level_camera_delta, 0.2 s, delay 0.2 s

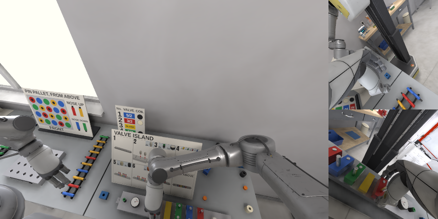R -27 703 133, 0 100 -1, -19 -1 -98, 59, tips 12 13 134, 26 87 136, 7 87 135, -11 47 60. L -415 566 201, 0 100 0, -85 0 53, 45, tips 14 -20 134, 26 -81 136, 6 -81 135, -11 -44 71. Base. Head 11 43. Camera 768, 0 69 73, 100 0 0

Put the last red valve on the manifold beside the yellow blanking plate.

R500506500500500500491t500499500i500499500m500499500r500499500 L500500500500500500500t500501500i500500500m500499500r500500500 B500500500
